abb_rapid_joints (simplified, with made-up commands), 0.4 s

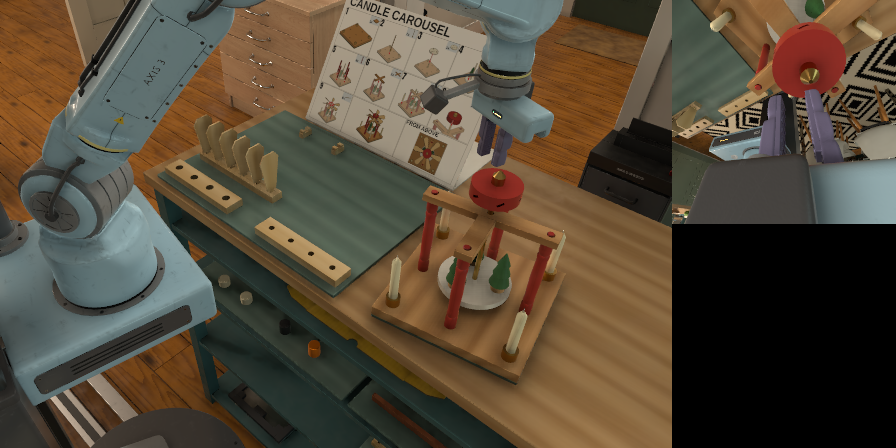R joints 47 33 23 81 -37 82 -38, 529 -304 283, -1 0 -100, -14 -99 0, 19. Torso joints 586. Base. Camera -30 -710 710, 45 61 -65, 81 -59 1
MoveAbsJ [47.1,33.2,23.2,80.7,-37.3,82.0,-37.8], v10, fine, tool0;
g_MoveTo 18.7;
Set_torso [585.8];
Set_base [0.0,0.0,0.0];

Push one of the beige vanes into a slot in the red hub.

MoveAbsJ [44.5,27.5,26.7,94.7,-37.0,76.0,-34.0], v300, fine, tool0;
